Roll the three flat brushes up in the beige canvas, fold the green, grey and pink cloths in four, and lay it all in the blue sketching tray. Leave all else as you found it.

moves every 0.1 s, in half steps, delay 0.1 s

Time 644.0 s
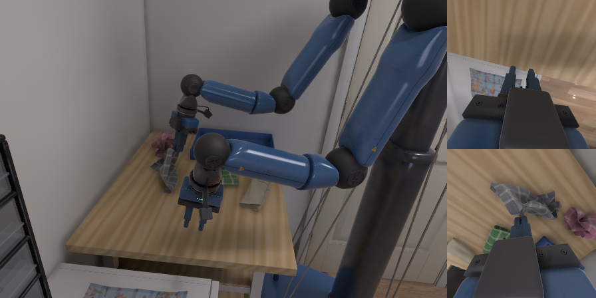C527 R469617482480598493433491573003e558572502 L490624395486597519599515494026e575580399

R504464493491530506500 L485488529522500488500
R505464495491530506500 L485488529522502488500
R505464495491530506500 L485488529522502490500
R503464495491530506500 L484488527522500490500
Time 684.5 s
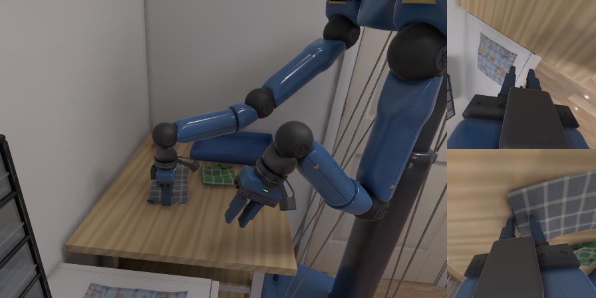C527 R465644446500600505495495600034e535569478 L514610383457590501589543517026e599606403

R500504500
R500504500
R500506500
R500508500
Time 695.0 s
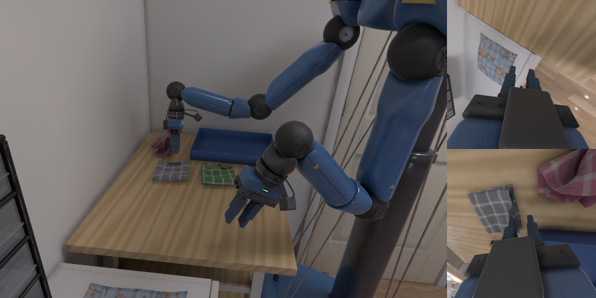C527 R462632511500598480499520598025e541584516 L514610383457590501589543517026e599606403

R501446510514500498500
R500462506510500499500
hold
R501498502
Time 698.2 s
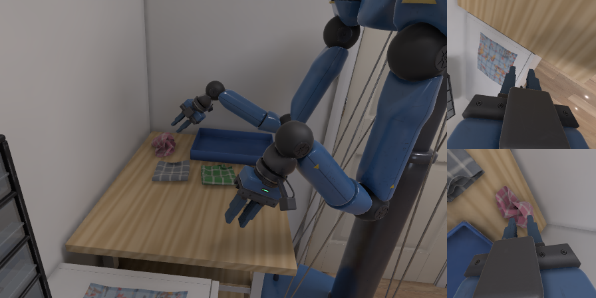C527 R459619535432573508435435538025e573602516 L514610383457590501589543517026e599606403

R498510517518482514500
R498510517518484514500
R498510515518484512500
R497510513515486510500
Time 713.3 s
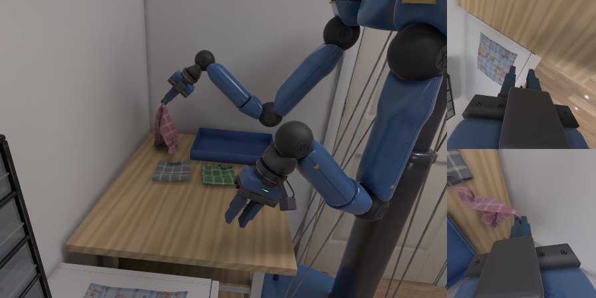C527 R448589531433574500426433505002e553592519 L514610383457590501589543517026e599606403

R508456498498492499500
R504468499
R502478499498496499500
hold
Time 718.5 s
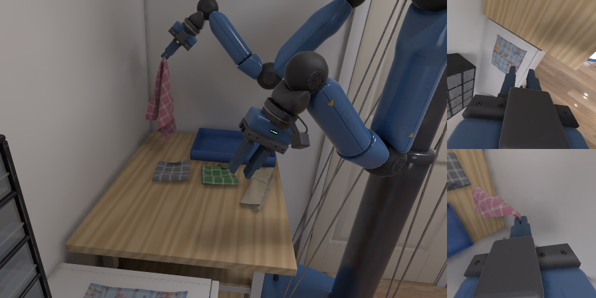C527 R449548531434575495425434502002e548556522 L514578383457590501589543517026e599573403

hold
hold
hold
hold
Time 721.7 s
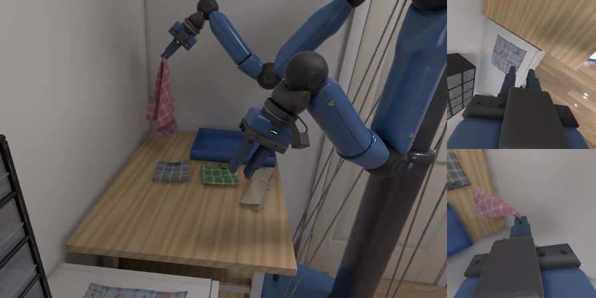C527 R449548531434575495425434502002e548556522 L514578383457590501589543517026e599573403

hold
hold
hold
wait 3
R502500493496504499500 L501500502502498501500
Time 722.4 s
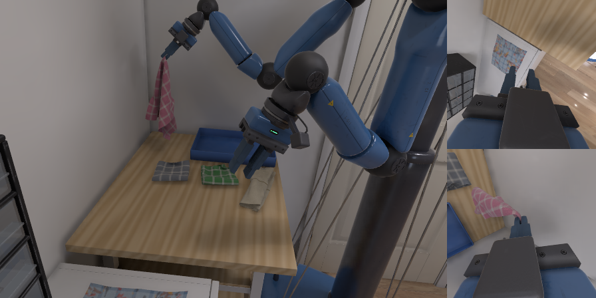C527 R449548531434575495425434502002e548556522 L514578383457590501589543517026e599573403

R504500484493506498500 L500502506505496503500
R504498476491508498500 L500502508507496504500
R505498472489512499500 L500502508509496504500
R506498469487514497500 L498502509509494504500
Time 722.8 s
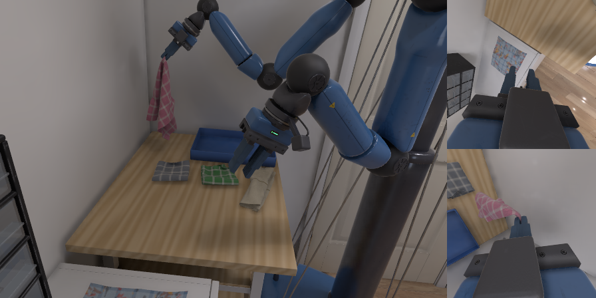C527 R450548527434575494425435510002e548556521 L514578384455589503587544521026e601573403

R505498465484514496500 L499502511512494505500
R507500463482516496500 L499504513512492505500
R508500461481518497500 L497504513514492507500
R507500457480518495500 L498502515514492507500
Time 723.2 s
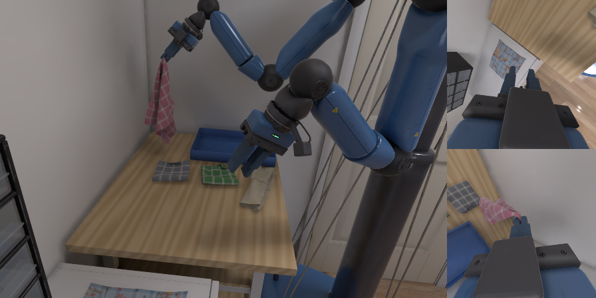C527 R452548519436576493425439527002e548557517 L513579387451587508584545529026e603573404

R509498456480518495500 L498502515514492507500
R509498454478518495500 L498504515514492507500
R509500454478520495500 L497504513514492507500
R509500454478520495500 L498504515517492508500
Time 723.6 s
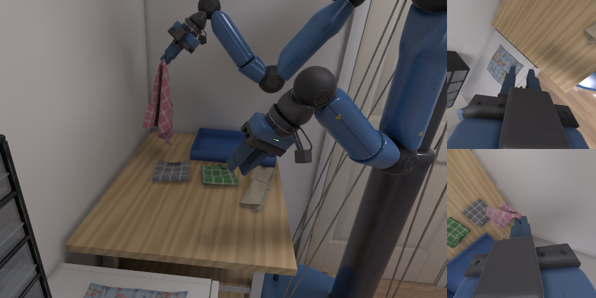C527 R453548509437577490428448547002e548557514 L512580390446583514580545539026e607573406

R511498454480520495500 L498504515517492508500
R511498456480518495500 L498504515514492507500
R509500456480518495500 L498504515514492507500
R510500458480518495500 L498502515514492507500
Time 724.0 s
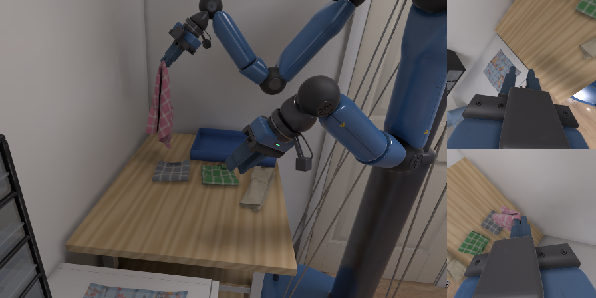C527 R456548500438578487435459564002e549558510 L512581393440578520575544549026e611573408

R510500460482518496500 L497504513512492505500
R511500462482516496500 L497504513513494503500
R509500463484516494500 L498504515515496502500
R511500462484518494500 L498504515515496502500
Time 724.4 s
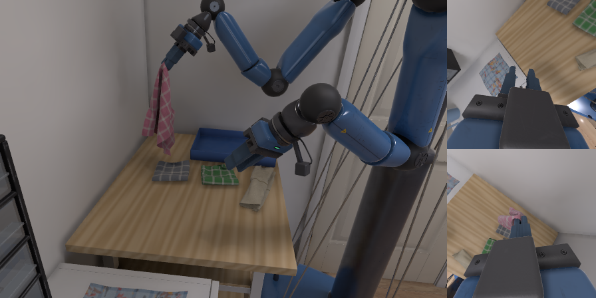C527 R458548491439578485443471577002e550558506 L511581396437573525570541558026e615572409

R512500460484520494500 L498504515515496500500
R514500459483520492500 L496504518516496500500
R514500457481520492500 L496506518517496502500
R514502457482520494500 L496506518517496502500
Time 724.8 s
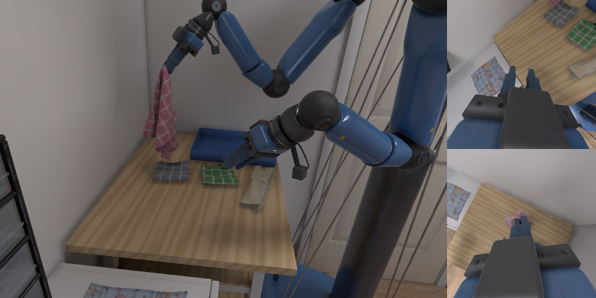C527 R460548482441579484455484588002e550558502 L510583400435570531568534565026e616572410

R516502457482520494500 L494504518517496502500
R516502457481522492500 L495504520516496500500
R516502457481522492500 L497506519516496500500
R516502457481520492500 L496506518517494502500
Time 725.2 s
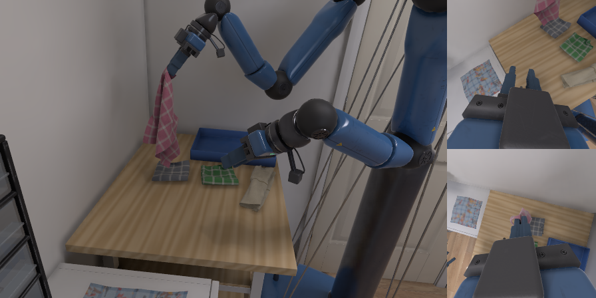C527 R464549472443580482469499595002e552558498 L509584404434565538566526571026e618571410

R517502456481520492500 L494506518517494502500
R518502458481520492500 L494504518517496502500
R516502459484520494500 L494504518515496502500
R515502461484518494500 L494504516515496500500
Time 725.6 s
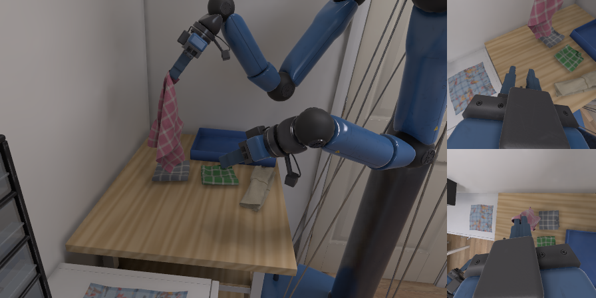C527 R467549463444581480485514598002e553558494 L508585408431559543563517576026e620571411

R515502463484518494500 L496504516515496500500
R513502463484518494500 L496504516515496500500
R512502466486516493500 L495506514513496501500
R513502470488514495500 L495504514511498501500
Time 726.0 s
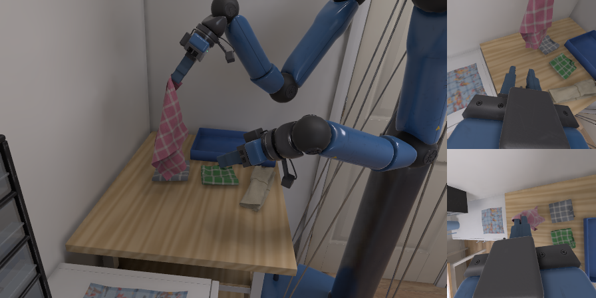C527 R471550454445581479500526597002e555558491 L506586411430554547560509579026e621571411

R511502472488514495500 L497502513511498501500
R510502475489512497500 L497502511511498501500
R509500479491510496500 L496502509508498500497
R508500483493508498500 L498500507506498500497
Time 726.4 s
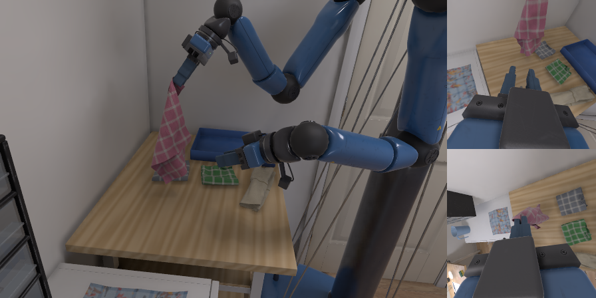C527 R473550448446581477510533594002e556558488 L505587414429549550559503581026e622570411

R507500486493506498500 L497500505504498501497
R504500491496504499500 L499502504504498501497
R503500495498504499500
R501500498 L501500502
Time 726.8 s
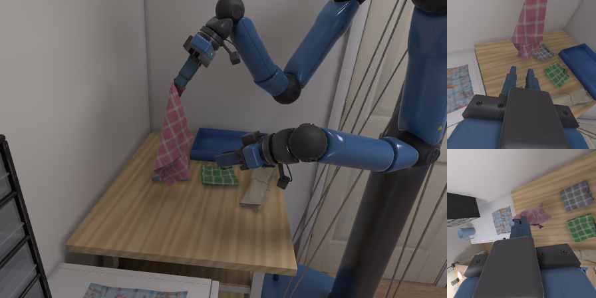C527 R474550446446581476515537592002e556558487 L505588415428547551557500582023e623570411

hold
hold
hold
hold
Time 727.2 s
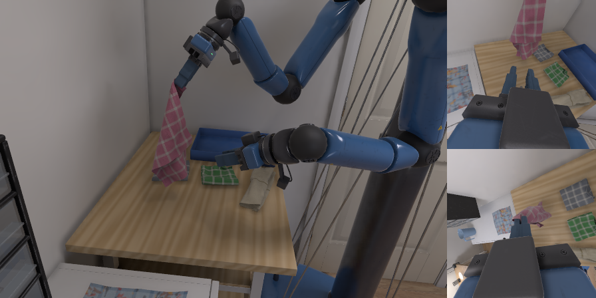C527 R474551446446581476516537592002e556558487 L505588415428547551557500582023e623570411

hold
hold
hold
hold
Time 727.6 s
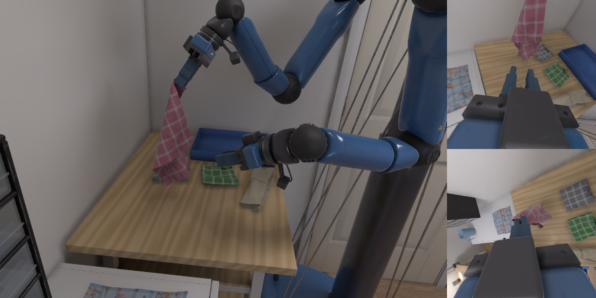C527 R474551446446581476516537592002e556558487 L505588415428547551557500582023e623570411

hold
hold
hold
hold
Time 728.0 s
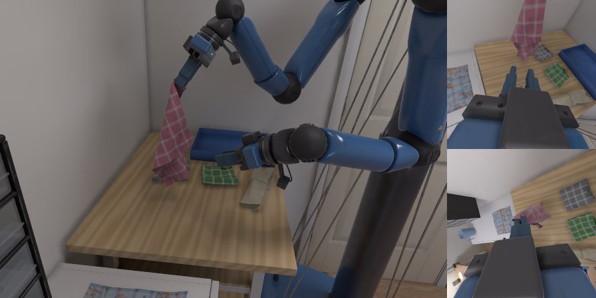C527 R474551446446581476516537592002e556558487 L505588415428547551557500582023e623570411

hold
hold
hold
hold
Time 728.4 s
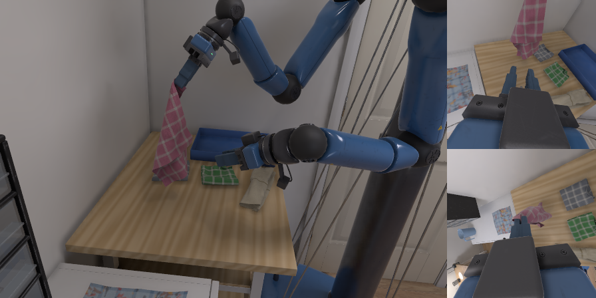C527 R474551446446581476516537592002e556558487 L505588415428547551557500582023e623570411

hold
hold
hold
hold
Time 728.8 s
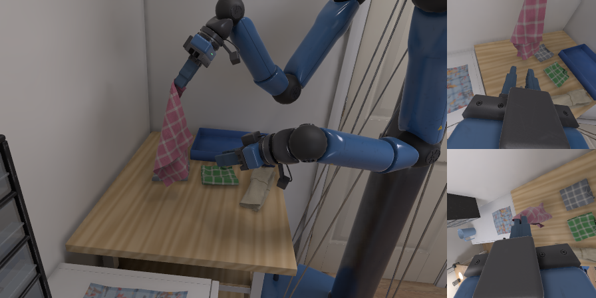C527 R474551446446581476516537592002e556558487 L505588415428547551557500582023e623570411

hold
hold
hold
hold
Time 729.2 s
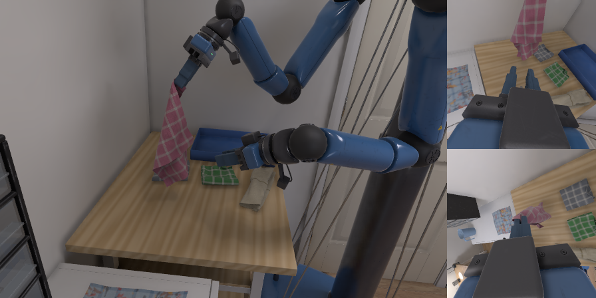C527 R474551446446581476516537592002e556558487 L505588415428547551557500582023e623570411

hold
hold
hold
hold
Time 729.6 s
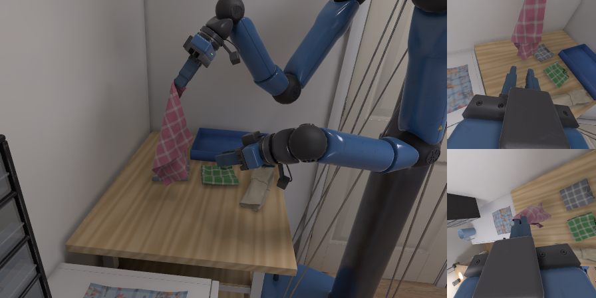C527 R474551446446581476516537592002e556558487 L505588415428547551557500582023e623570411

hold
hold
hold
hold
R499500498500504500500 L497498503502498499500
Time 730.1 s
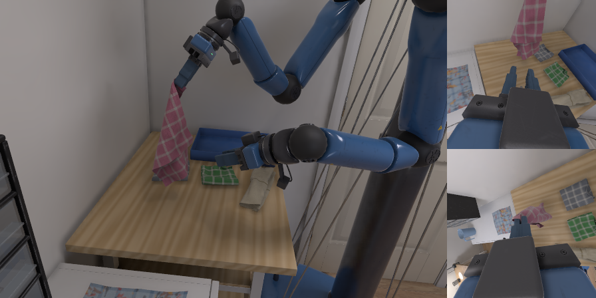C527 R474551446446581476516537592002e556558487 L505588415428547551557500582023e623570411

R499500498500510500500 L495498505502494499500
R499498496500514500500 L494498508504490501500
R499498496501516502500 L492496510504486501500
R497500497501518502500 L491496513506484500500
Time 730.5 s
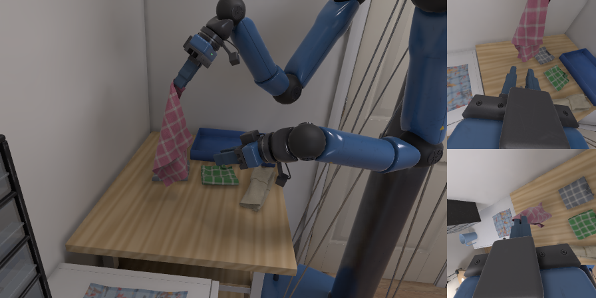C527 R474551445445581481523537590002e556558486 L504587417425546547553498585023e624570410

R497500497500522500500 L489496513506484500500
R497498495500524500500 L487496514506482500500
R498500492500526500500 L485496514506480500500
R498500494500528500500 L485496514508478500500
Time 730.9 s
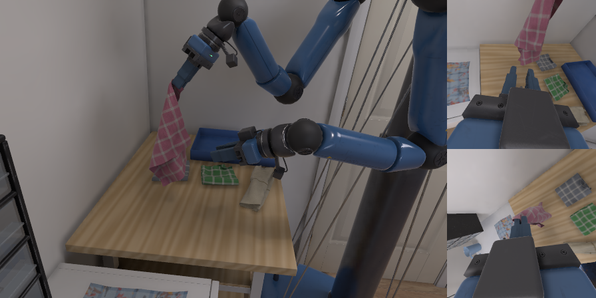C527 R473551444442581491538537585002e557557483 L501586420419544539541494591023e627569407

R497498495500528500500 L486494516508478500500
R497498495500528500500 L486494518508478500500
R498500492500528500500 L484494517509476502500
R498500492500530500500 L486496516509476502500
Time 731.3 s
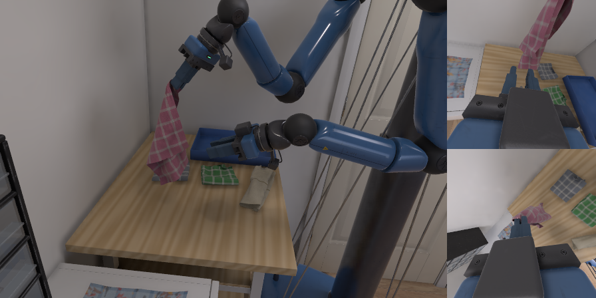C527 R472551443441581503555537575002e556555478 L497585423413541527525489596023e628569402

R498500494500530500500 L486496516508478500500
R498498494500528500500 L486496516508478500500
R498498494500526500500 L486494516508478500500
R498500494500526500500 L487494514508480500500
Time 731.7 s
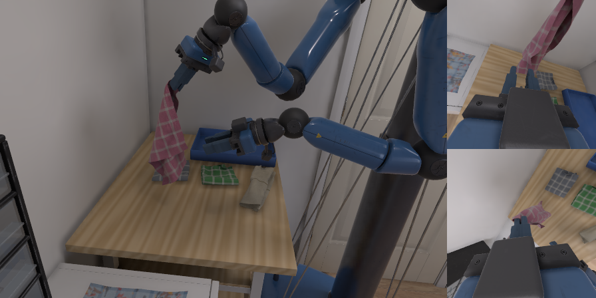C527 R472551441443581516570537561002e554551473 L494585427409540515508483598023e624570397

R499500496498524501500 L488496511506482500500
R501500496500522500500 L490498511506482500500
R501498496500518500500 L493498512506484500500
R501498496500516500500 L492496510504488501500
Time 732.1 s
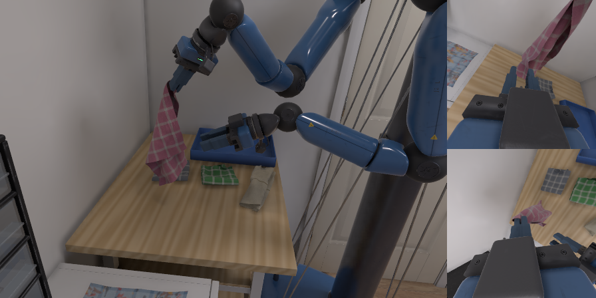C527 R472551440447581526580537548002e553548469 L492584430408539504495478597023e619571395

R499500496500514500500 L494496508504490501500
R499500498500508500500
R500500500500504500500 L499498502502496499500
hold
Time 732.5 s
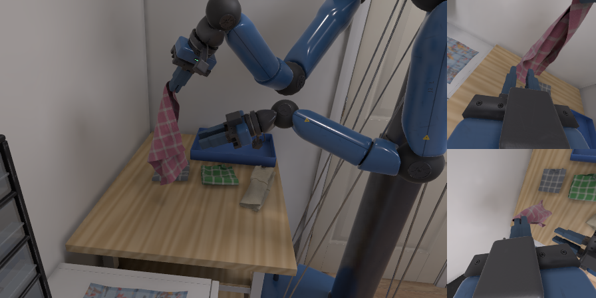C527 R472551439450581530584537541002e552546467 L490583431408538499489475596023e615572395

hold
hold
L500500500
hold
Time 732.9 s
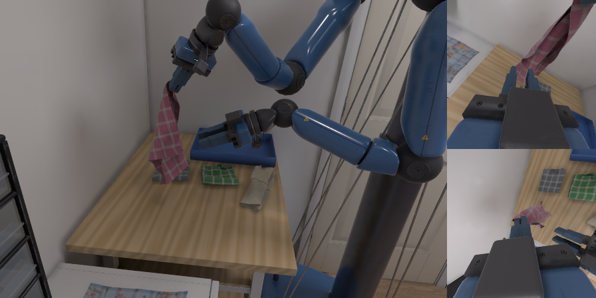C527 R472551439450581530584537540002e552545467 L490583431408539498488475596023e615572395

R500498500500502500500
hold
hold
hold
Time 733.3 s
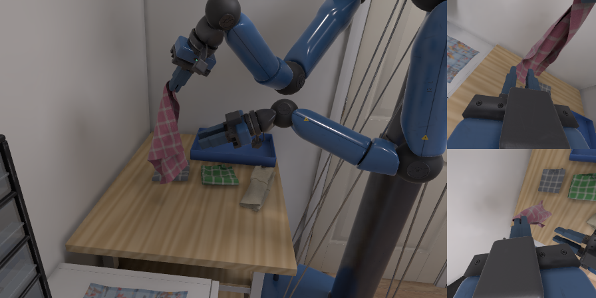C527 R472551439450581531584537540002e551545467 L490583431408539498488475596023e615572396

hold
hold
hold
hold
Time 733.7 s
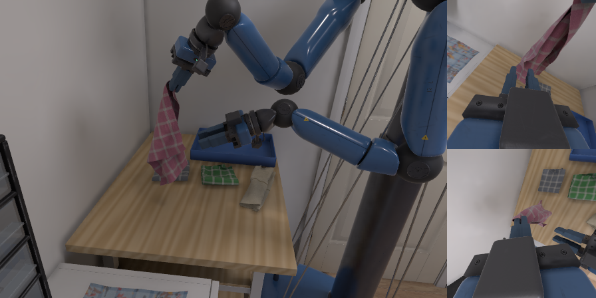C527 R472551439450581531584537540002e551545467 L490583431408539498488475596023e615572396

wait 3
L495504503
L489506507500500500497
L484510510
L478512512
L478510510500500500497
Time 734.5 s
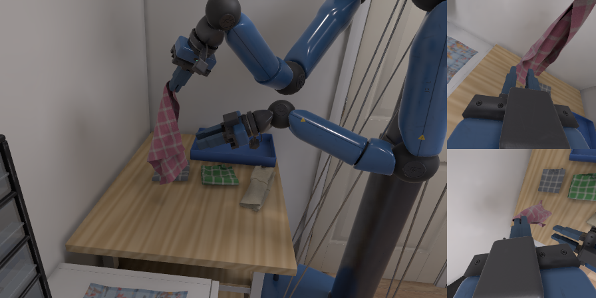C527 R472550439450581531584537540002e551545467 L488585432408539498488475596021e613572397

L479512506
L480510503
L482508501
L479508499
